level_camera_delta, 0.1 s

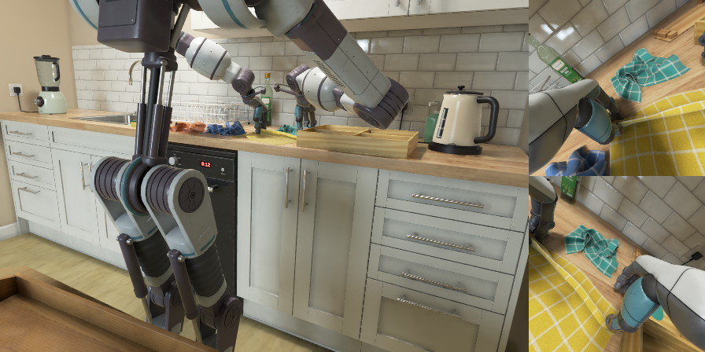R 176 186 1469, 1 100 1, 49 -1 87, 60, tips 21 18 153, 30 98 155, 6 99 154. L -18 198 1613, 0 100 2, -47 1 -88, 0, tips 22 -48 152, 32 -66 154, 6 -63 153. Base. Camera 1128, 1 25 97, 100 -3 0

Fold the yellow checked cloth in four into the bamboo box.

R499487500500506500501t500500500i500499500m500499500 L500504500500500500500t502476490i497518492m500505497 B500500500
